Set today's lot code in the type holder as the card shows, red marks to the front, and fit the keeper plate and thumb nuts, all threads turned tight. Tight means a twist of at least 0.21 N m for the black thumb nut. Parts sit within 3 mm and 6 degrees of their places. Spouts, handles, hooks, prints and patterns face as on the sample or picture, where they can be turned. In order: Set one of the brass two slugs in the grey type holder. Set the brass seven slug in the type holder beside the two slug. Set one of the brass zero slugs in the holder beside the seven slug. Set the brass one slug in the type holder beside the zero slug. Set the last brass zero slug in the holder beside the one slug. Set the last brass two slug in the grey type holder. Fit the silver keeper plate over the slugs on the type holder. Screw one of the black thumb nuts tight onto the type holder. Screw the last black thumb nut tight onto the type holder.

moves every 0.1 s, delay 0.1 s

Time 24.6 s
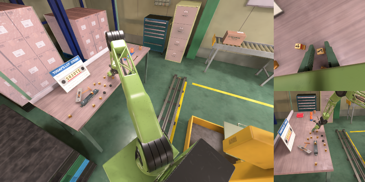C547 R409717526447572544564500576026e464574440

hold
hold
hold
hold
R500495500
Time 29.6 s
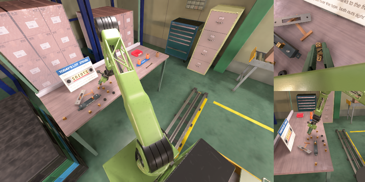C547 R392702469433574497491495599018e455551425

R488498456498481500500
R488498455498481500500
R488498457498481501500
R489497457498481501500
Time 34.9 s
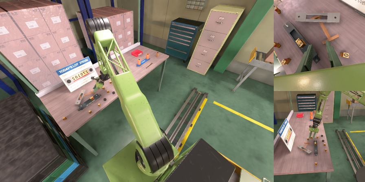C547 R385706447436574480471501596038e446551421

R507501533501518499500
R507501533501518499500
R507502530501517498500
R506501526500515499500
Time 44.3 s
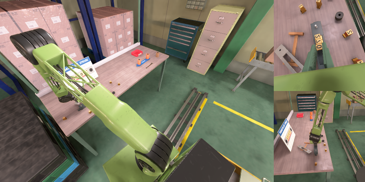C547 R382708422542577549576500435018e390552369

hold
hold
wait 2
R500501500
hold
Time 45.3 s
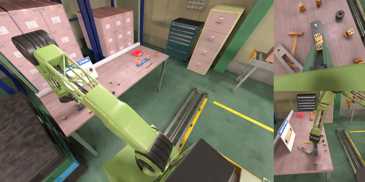C547 R382710422542577549576500435018e390553370

R500504500
R501504501
hold
R501501501
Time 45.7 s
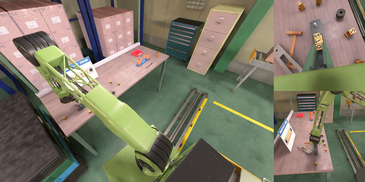C547 R383712423542577549576500435018e389555370

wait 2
R500500500
hold
R500500500500500500511
hold
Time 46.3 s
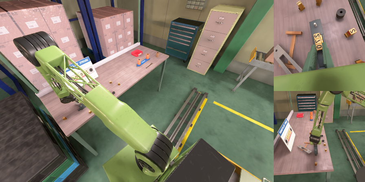C547 R383712423542577549576500435018e389555371

hold
hold
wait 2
R500495500
R500489501500500500509
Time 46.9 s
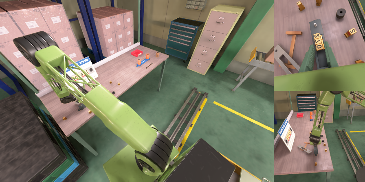C547 R383712423542577549576500435029e390554370

R500484501501498499500
R500483500501495499500
R497488498501490498500
R496494497501485498500
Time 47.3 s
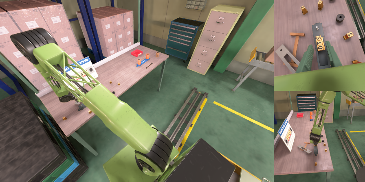C547 R383705423540576551579500439038e391549368

R495500496501482497500
R494500496501482498500
R494500495501482498500
R494501495501482498500
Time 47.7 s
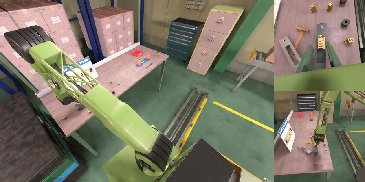C547 R381705422530574560591498458038e391548366

R493501494500482499500
R493500493499482499500
R493500492499482499500
R492501491499483500500
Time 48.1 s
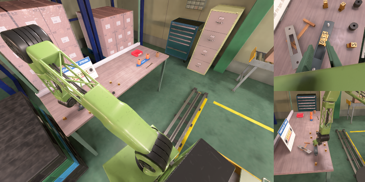C547 R377705418512573567599495487038e391545363

R491501491498483500500
R491501490497482500500
R491501490497482500500
R491502489496483501500
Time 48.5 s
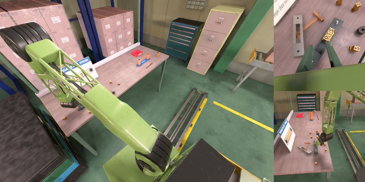C547 R374706414495576565599495514038e392543364

R490501488496483501500
R490501487496482501500
R490501488496482501500
R491501489496484501500
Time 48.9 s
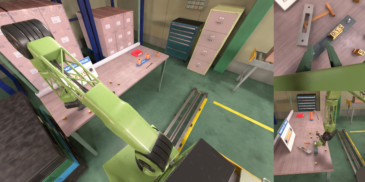C547 R370706410480578559593497536038e394542365

R493501491497488501500
R496500494498492501500
R498500498
R499500500499499500500
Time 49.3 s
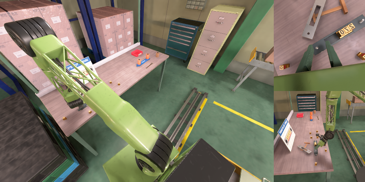C547 R367706406469580551585499553038e397541367

hold
R500500500
hold
B501496503
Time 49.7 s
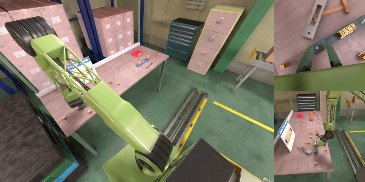C547 R367706406469581550585500553038e397540367

B503489509
B504479516
B505470522
B507462528
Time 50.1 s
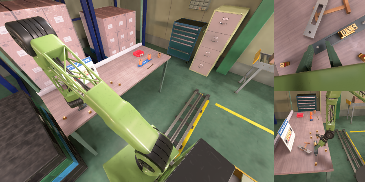C547 R367706406469581550585500553038e397540367

B507455533
B506448537
B506443541
B505438544
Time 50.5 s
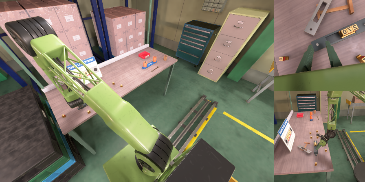C547 R367706406469581550585500553038e396540367

B502435546
B500434547
B498434547
B496435547
